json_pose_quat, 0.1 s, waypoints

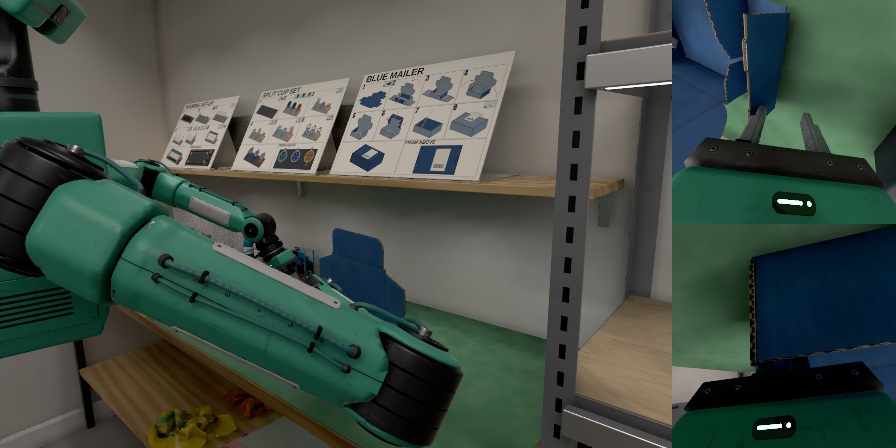R 587 -114 28, 63 0 -77, 0 100 0, 18. L 596 207 70, 28 -41 -87, 0 91 -42, 50. Base. Camera 73 -781 473, 54 82 -19, 83 -56 -3
{"right": {"position": [0.587, -0.114, 0.028], "rotation": [0.337, -0.001, 0.941, 0.001], "gripper": 0.018}, "left": {"position": [0.596, 0.207, 0.070], "rotation": [0.138, -0.032, 0.966, -0.215], "gripper": 0.050}, "base": [0.000, 0.000, 0.000]}

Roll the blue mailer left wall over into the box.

{"right": {"position": [0.588, -0.116, 0.020], "rotation": [0.344, 0.000, 0.939, -0.004]}, "left": {"position": [0.594, 0.176, 0.067], "rotation": [0.228, -0.074, 0.921, -0.307], "gripper": 0.076}, "base": [0.000, -0.001, 0.000]}
